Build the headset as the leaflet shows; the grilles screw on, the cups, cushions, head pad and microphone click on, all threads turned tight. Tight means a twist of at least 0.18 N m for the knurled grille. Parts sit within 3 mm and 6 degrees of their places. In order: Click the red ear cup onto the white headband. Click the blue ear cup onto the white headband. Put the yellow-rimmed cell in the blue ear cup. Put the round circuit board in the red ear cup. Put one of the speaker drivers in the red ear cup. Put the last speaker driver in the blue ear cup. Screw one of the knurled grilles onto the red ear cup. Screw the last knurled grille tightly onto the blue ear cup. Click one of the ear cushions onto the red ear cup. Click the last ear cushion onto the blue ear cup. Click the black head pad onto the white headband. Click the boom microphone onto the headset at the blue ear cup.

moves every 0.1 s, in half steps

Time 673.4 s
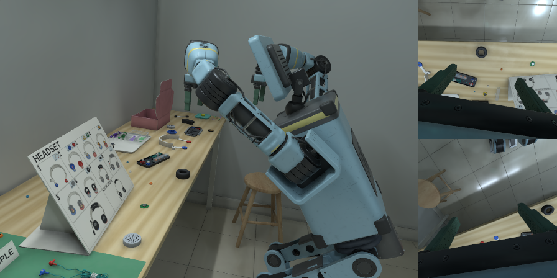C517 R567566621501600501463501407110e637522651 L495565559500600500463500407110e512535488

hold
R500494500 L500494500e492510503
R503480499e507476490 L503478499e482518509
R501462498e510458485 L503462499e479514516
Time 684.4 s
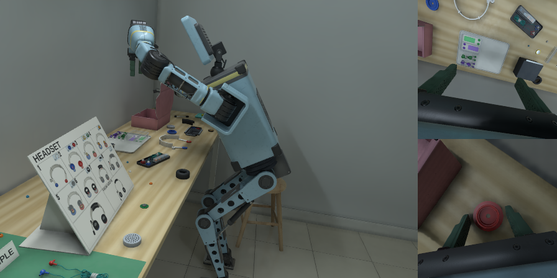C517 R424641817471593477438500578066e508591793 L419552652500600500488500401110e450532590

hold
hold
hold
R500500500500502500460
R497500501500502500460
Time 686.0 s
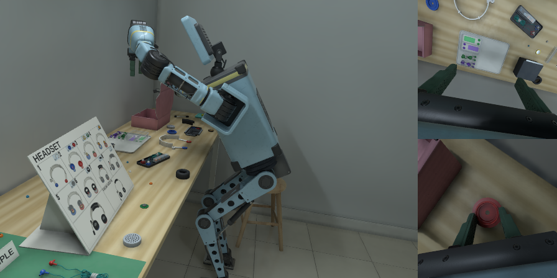C517 R424640817471593477438500578043e508591794 L419552652500600500488500401110e450532590

R538444514
R561444517
R583464517e590462534
R599486511
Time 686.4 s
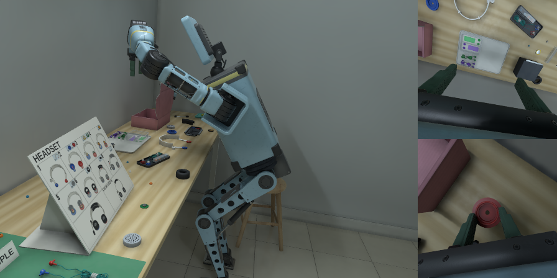C517 R437629821470593477438499579043e522585799 L419552652500600500488500401110e450532590

R606496506
R605496501
R604500489
R602502475
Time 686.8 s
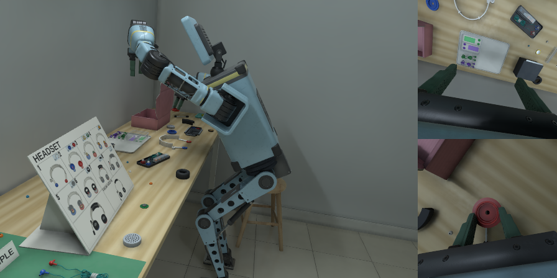C517 R459629820470593477438499578043e545566802 L419552652500600500488500401110e450532590

R602504466e576396478
R601504463
R599504462
R599504462
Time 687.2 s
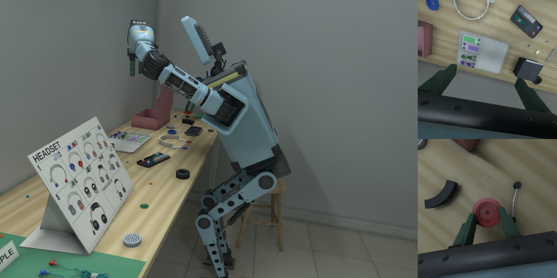C517 R481629812470593477438499578043e561546796 L419552652500600500488500401110e450532590

R599506462
R597508463
R583526468
R567544473
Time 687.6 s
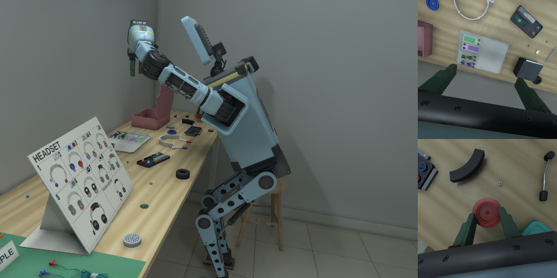C517 R501632804470592477438499579043e573537788 L419552652500600500488500401110e450532590

R537552485
R513548496501500498500
R502530501501500498467
R502514501
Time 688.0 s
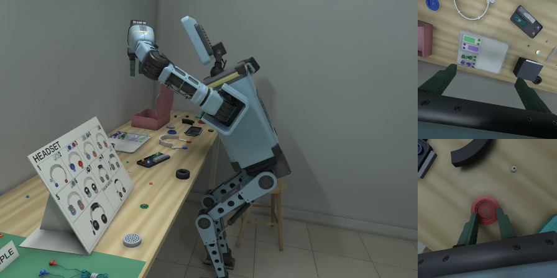C517 R506640802470593477438500579033e574538788 L419552651500600500488500401110e450532590

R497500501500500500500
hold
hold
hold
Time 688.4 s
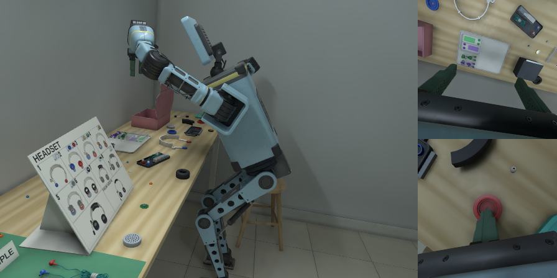C517 R506639802470593477438500579000e574538788 L419552652500600500488500401110e450532590

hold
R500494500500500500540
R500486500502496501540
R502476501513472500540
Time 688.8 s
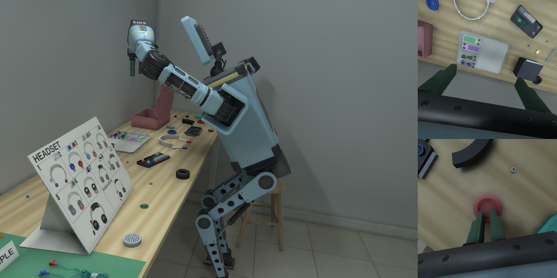C517 R506638802470593477437499578019e574537788 L419552652500600500488500401110e450532590

R504470502525448499540
R504464502529436496533
R503460504529434496500
R500460500527434495500
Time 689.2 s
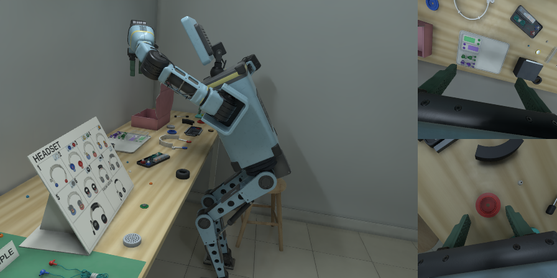C517 R507631803481597485410489543067e575533785 L419552652500600500488500401110e450532590

R496462498524432492500
R492470494522432491500
R488480492521432490500
R488492492517432488500
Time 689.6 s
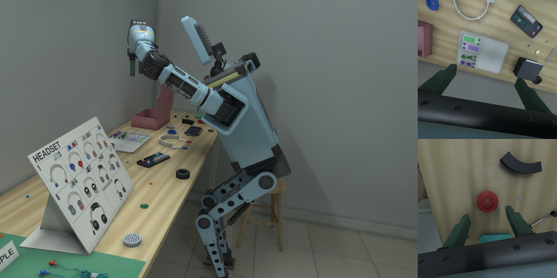C517 R505624802492600495401492491067e573531785 L419552652500600500488500401110e450532590

R491500496513436487500
R493502496509460491500
hold
R501500498
